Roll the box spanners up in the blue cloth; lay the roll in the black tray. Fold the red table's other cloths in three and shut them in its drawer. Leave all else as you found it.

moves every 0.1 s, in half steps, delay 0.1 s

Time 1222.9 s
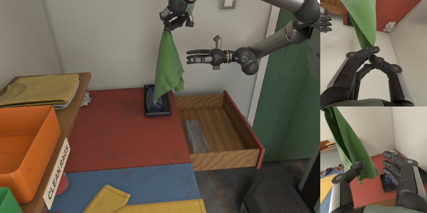C533 R535599505400503498499521598045t500468645i523530647m500530647r477530647e629623575 L507554481452569554414475456000t500499641i523504642m500486649r477504643e607529423

hold
hold
hold
hold
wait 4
R503504491502500499500
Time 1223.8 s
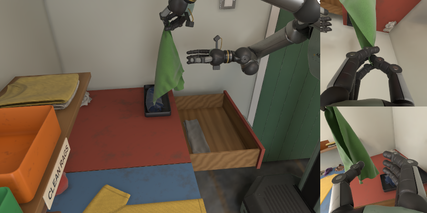C533 R535599505400503498499521598045t500468645i523530647m500530647r477530647e629623575 L507554481452569554414475456000t500499641i523504642m500486649r477504643e607529423

R505512484
R506518479504500501500
R505520475508500499500
R505524471508500499500
R505526469509500501500
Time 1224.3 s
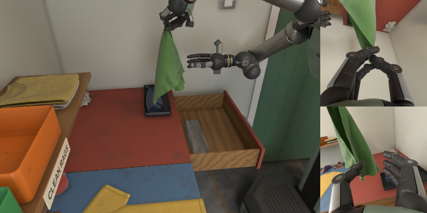C533 R536604501400504498499516599045t500468645i523530647m500530647r477530647e629626570 L507554481452569554414475456000t500499641i523504642m500486649r477504643e608529423

R505526469509500501500e507528468
R507526468508498499500e514534466
R507528468508500499500e514532466
R507526468509500501500e514528464
R505526469509500501500e511522469
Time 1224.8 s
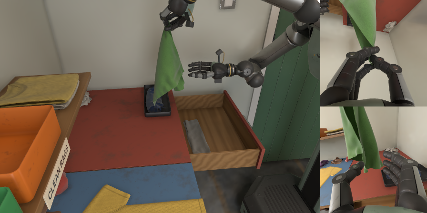C533 R537612493400504498498509600045t500468645i523530647m500530647r477530647e631634561 L507554481452569554414475456000t500499641i523504642m500486649r477504643e607529423

R505528469508500499500e508520472
R505526471508500499500e512520471
R505522475506500500500e520524470
R504518480506500500500e515520476
R505514482
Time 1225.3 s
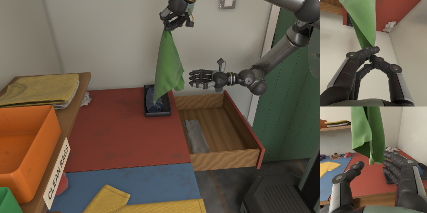C533 R537619486400504498498502600045t500468645i523530647m500530647r477530647e635640553 L507554481452569554414475456000t500499641i523504642m500486649r477504643e608528424

R503506489
R503500495
hold
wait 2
R495498497
R485498499t500501500i500499500m500499500
